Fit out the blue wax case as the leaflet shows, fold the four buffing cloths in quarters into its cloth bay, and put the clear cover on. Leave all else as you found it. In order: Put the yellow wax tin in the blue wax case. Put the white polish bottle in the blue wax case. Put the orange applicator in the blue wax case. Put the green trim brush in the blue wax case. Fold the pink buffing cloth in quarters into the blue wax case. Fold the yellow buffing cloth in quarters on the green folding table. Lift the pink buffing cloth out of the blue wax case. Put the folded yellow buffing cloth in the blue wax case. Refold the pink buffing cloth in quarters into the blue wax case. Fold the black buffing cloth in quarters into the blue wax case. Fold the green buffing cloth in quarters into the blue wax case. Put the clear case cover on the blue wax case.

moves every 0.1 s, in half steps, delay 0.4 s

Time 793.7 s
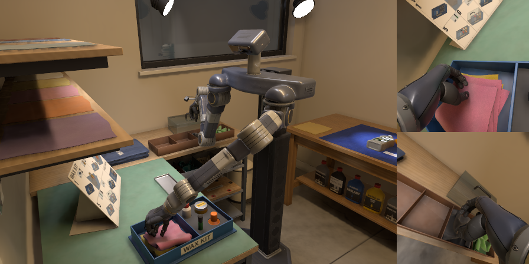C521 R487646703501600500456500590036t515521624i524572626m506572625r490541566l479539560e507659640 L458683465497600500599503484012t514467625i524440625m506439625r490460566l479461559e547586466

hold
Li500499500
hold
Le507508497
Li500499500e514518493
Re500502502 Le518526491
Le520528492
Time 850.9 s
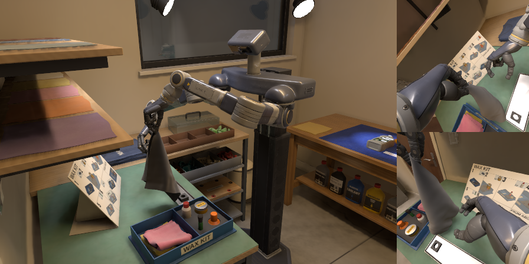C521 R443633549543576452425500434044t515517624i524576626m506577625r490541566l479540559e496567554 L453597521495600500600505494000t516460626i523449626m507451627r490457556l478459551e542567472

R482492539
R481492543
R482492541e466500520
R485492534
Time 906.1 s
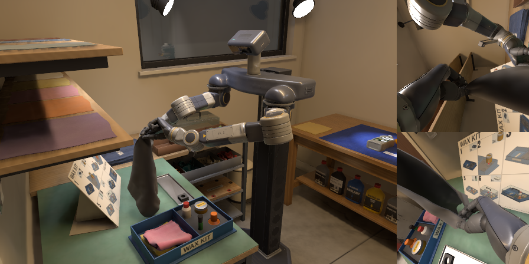C521 R438657537559547434421517441000t516538626i525553626m507552628r490540566l479539559e481586559 L443602516404527503510545411000t516460626i524448626m507452626r490457556l478459551e563577460

Rt501522493i497492497m498488494l501500497
Rr500500497l501500497
Rr500500497l501501497
Rm498487493
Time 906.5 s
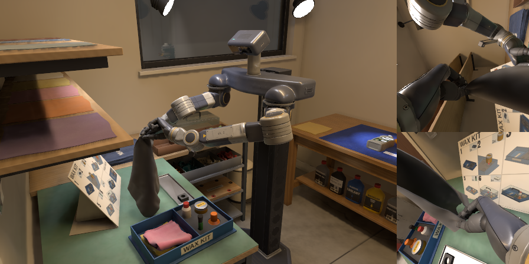C521 R438657537559547434421517441000t516538626i524552626m508552628r490540564l479539558e481586559 L443602516404527503510545411000t516460626i524448626m507452626r490457556l478459551e563577460

Ri499491496r500500497l500500498
Rl500500498
Rr500501497l500500498
Ri497492497l500501498
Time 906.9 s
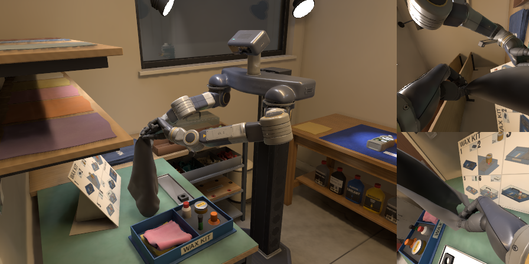C521 R438657537559547434421517441000t516539626i523552626m507552628r490540561l479540555e481586559 L443602516404527503510545411000t516460626i524448626m507452626r490457556l478459551e563577460

hold
Rr499501499l500501499
Rl500501499
Rr499501499
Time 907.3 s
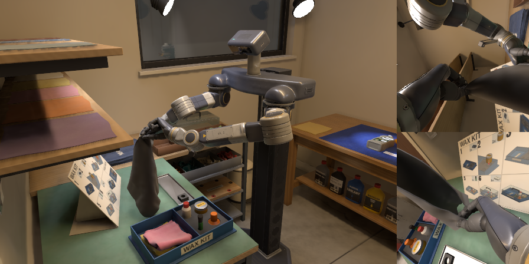C521 R438657537559547434421517441000t516539626i525551626m509552628r490541558l479540552e481586559 L443602516404527503510545411000t516460626i524448626m507452626r490457556l478459551e563577460

Rr500501499
hold
Rr500501499
hold
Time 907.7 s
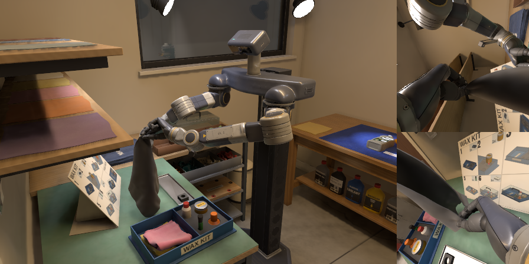C521 R438657537559547434421517441000t516539626i523551626m509552628r490542556l478541551e481586559 L443602516404527503510545411000t516460626i524448626m507452626r490457556l478459551e563577460

hold
hold
hold
hold
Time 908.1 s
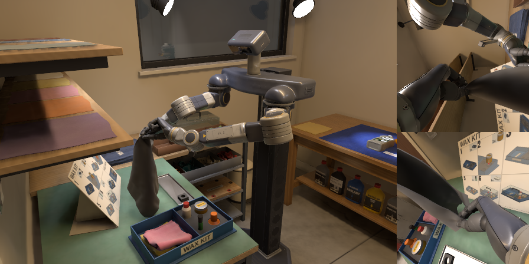C521 R438657537559547434421517441000t516539626i523551626m509552628r490543556l478541551e481586559 L443602516404527503510545411000t516460626i524448626m507452626r490457556l478459551e563577460

hold
hold
hold
hold
hold
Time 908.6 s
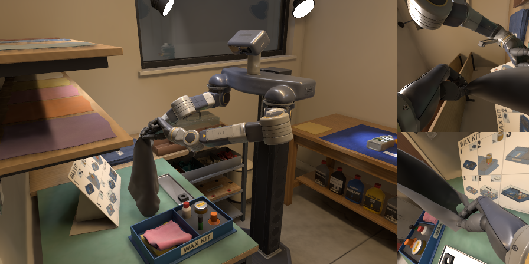C521 R438657537559547434421517441000t516539626i523551626m509552628r490543556l478541551e481586559 L443602516404527503510545411000t516460626i524448626m507452626r490457556l478459551e563577460

hold
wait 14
R501494506502500502500 L504498503503498496500
R500490512503500505500 L507496504507492493500
R498484518505500507500 L509494504510488492500
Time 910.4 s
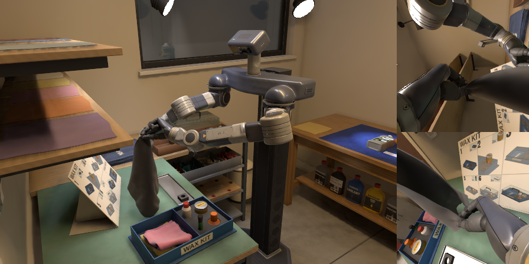C521 R438657537559547434421517441000t516539626i523551626m509552628r490543556l478541551e481586559 L443602516404527503510545411000t516460626i524448626m507452626r490457556l478459551e563577460

R498482522509500508500 L512496502513484488500
R498480522509500508500 L514496503515482487500
R498478522509500508500e504480499 L513496505515484487500
R498478520508498510500 L513494505513484486500
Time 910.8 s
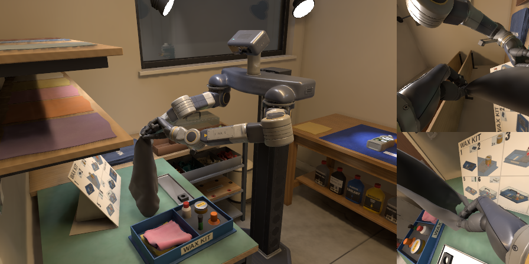C521 R437655540557551436420515442000t516539626i523551626m509552628r490543556l478541551e482585558 L444602516405533498519549415000t516460626i524448626m507452626r490457556l478459551e564580459

R498478520508498510500 L513494505513482486500
R500478522509500508500 L513496505515482487500
R498476522509500508500 L512496502515482487500
R498476520509498508500 L512496502513482486500
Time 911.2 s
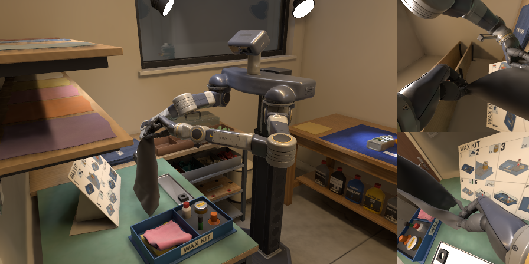C521 R436651544554558439419514442000t516539626i523551626m509552628r490543556l478541551e484581557 L447602516409542492532555423000t516460626i524448626m507452626r490457556l478459551e567603460

R500476518509498508500 L512496502513482486500
R498476518508500510500 L512496502513482486500
R498476518508500510500 L512496502515482487500
R501476516509500508500 L512498502515482487500
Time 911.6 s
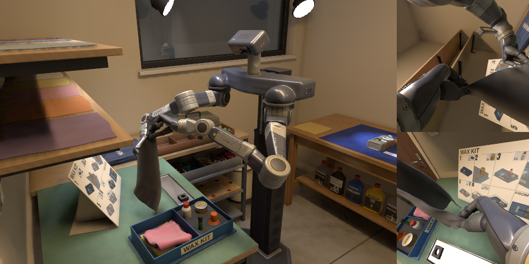C521 R436647549550565443419513443000t516539626i523551626m509552628r490543556l478541551e486578556 L450602515416552485548558435000t516460626i524448626m507452626r490457556l478459551e564622467

R501476516509500508500e511482498 L512500500513482486500
R501478516511500508500 L512498502513484486500
R501478515509498508500 L512498502515484487500
R501478515508498510500 L510500502513482486500
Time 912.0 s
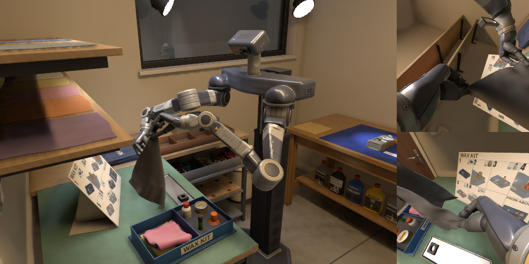C521 R435642552546572448418511444000t516539626i523551626m509552628r490543556l478541551e489576555 L452602515424562480562559449000t516460626i524448626m507452626r490457556l478459551e559626471

R501478515508500510500 L510502502513482486500e477486504
R501480515509500508500 L512504502513482486500
R501480515509500508500 L512504502515482487500
R502480513508500510500 L512504502515482487500
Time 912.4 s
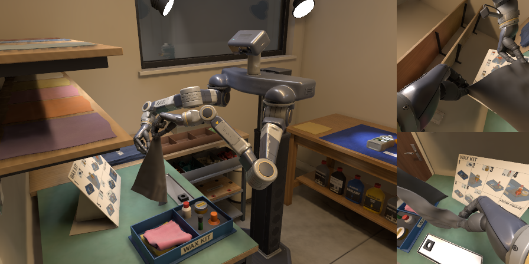C521 R435637556540579454418509444000t516539626i523551626m509552628r490543556l478541551e492573554 L455602515435573478575556466000t516460626i524448626m507452626r490457556l478459551e554625472

R504480511510498510500 L510506500513484486500
R504482511511498508500 L510508500513484486500
R504482511509500508500 L512508500513482486500
R504482511509500508500 L512510502513482484500
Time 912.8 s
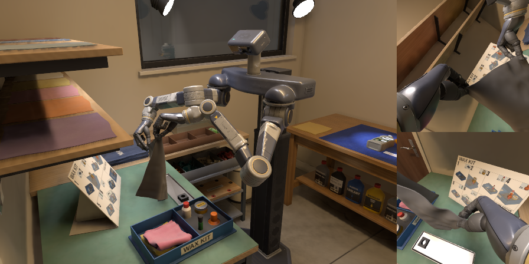C521 R434634558535584459417508445000t516539626i523551626m509552628r490543556l478541551e495571553 L457604515445581479583552480000t516460626i524448626m507452626r490457556l478459551e549622474

R504482511509500508500 L510510500515482485500
R504484509509500508500 L510512500515482487500
R504484509508500510500 L512512500513482486500
R505484507508498510500 L512512500513484486500
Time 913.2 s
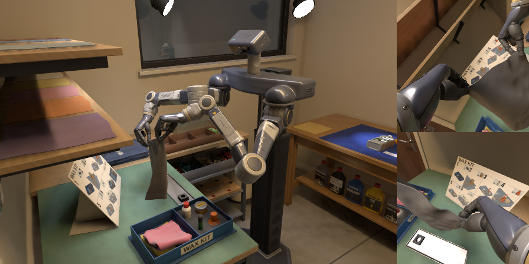C521 R435630561530589466417507445000t516539626i524551626m509552628r490543556l478541551e499571551 L460607515458589482591542499000t516460626i524448626m507452626r490457556l478459551e544620475

R505484507509498508500 L510512500513484486500e487492504
R505486507509500508500 L510514500513482486500e487492504
R505484507508500510500 L510514500515482487500
R507484505508500510500e520520490 L510514500515482487500
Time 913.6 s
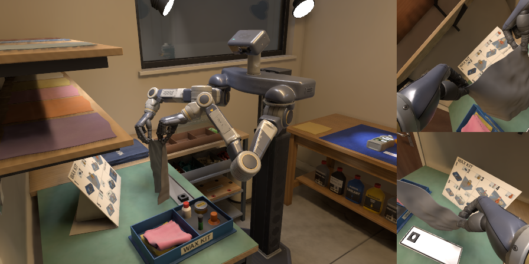C521 R435627563524593471417505445000t516539626i524551626m509552628r490543556l478541551e503571550 L462609515468594486593534513000t516459625i524448626m507452626r490457556l478459551e541619477

R507484505509500508500e519530487 L513516498513482486500
R507484504511500508500e520520492 L513516498513484486500
R507484504509498508500 L510514500515484487500
R508484502509498508500 L510514500515482487500
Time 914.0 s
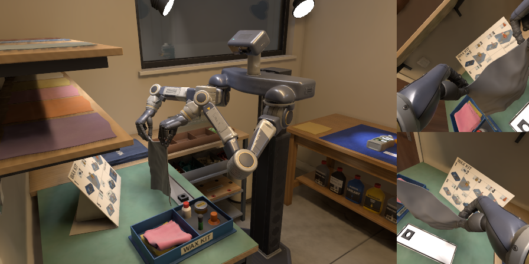C521 R436623564517596478416502445000t516539626i524551626m509552628r490543556l478541551e508572548 L465613514481598494593520530000t516459625i524447626m507452626r490457556l478459551e538618479

R508484502509500508500 L511514498513482486500
R508486502507500507500 L510512500511486488500e496496501
R506490501505500505500 L508508502508492491500e501492494
L504504501
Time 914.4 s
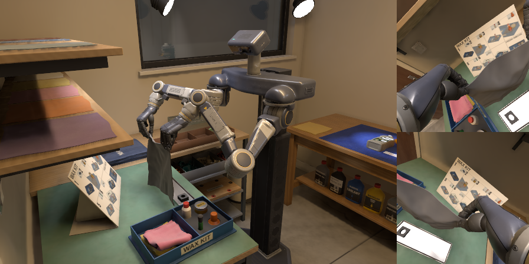C521 R436620565512598484417501445000t516539626i524551626m509552628r490543556l478541551e512575547 L467617514490599502590508542000t516459625i524447626m507452626r490457556l478459551e536619481

L502500500500498498500
R502500502
hold
hold
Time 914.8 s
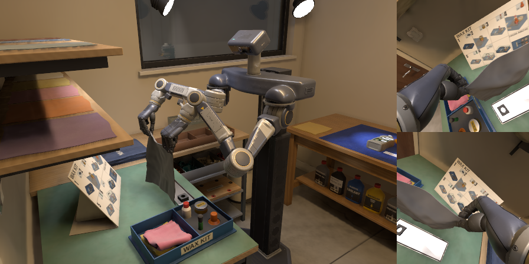C521 R437618565508599488417500445000t516539626i524551626m509552628r490543556l478541551e516576546 L469619514496600507587500549000t516459625i524447626m507453626r490457556l478459551e536618481

hold
hold
hold
hold
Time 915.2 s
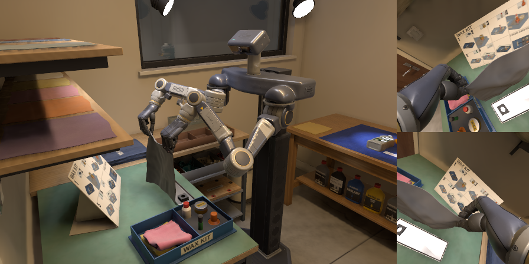C521 R437619565508599488417501445000t516539626i524551626m509552628r490543556l478541551e516576546 L469619514497600507587499549000t516459625i524447626m507453626r490457556l478459551e535618481

hold
hold
hold
hold
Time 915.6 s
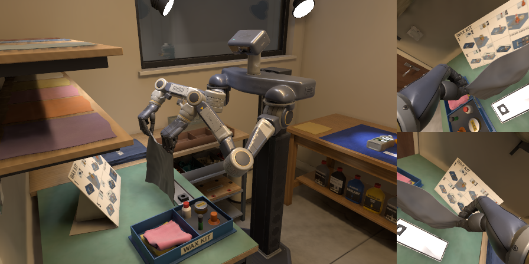C521 R437619565508599488417501445000t516539626i524551626m509552628r490543556l478541551e516576546 L469619514496600507587500549000t516459625i524447626m507453626r490457556l478459551e535618481

hold
hold
hold
hold
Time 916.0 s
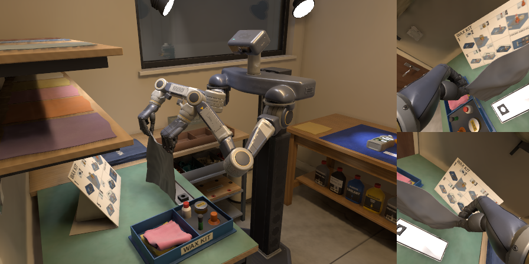C521 R437619565508599488417501445000t516539626i524551626m509552628r490543556l478541551e516576546 L469619514496600507587500549000t516459625i524447626m507453626r490457556l478459551e535618481

hold
hold
hold
hold
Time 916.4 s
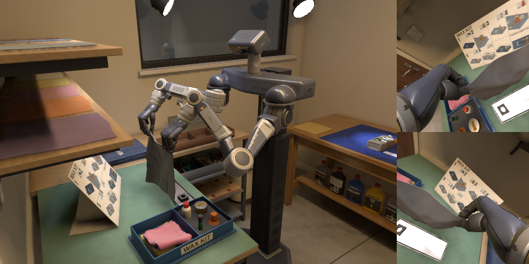C521 R437619565508599488417501445000t516539626i524551626m509552628r490543556l478541551e516576546 L469619514496600507587500549000t516459625i524447626m507453626r490457556l478459551e535618481

hold
hold
hold
hold
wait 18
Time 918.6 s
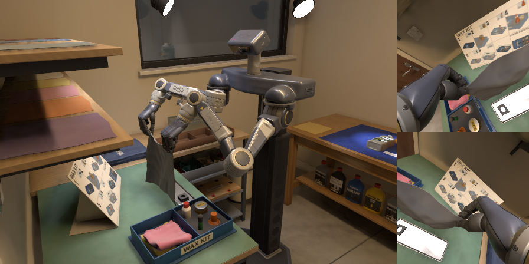C521 R437619565508599488417501445000t516539626i524551626m509552628r490543556l478541551e516576546 L469619514496600507587500549000t516459625i524447626m507453626r490457556l478459551e535618481

hold
hold
hold
hold
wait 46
